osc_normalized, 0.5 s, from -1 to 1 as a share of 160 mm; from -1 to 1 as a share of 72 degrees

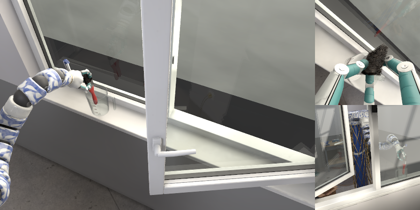R 740 -658 233, 55 -49 -68, -58 -81 11, 23, tips 0 -6 146, 20 16 147, -20 17 148. Camera -337 -663 1159, 63 -23 -74, -34 -94 0

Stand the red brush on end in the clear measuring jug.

[0.014, 0.015, -0.183, 0.000, 0.000, 0.000, 0.88, 0.000, 0.000, 0.000, 0.000, 0.000, 0.000, 0.000, 0.000, 0.000]
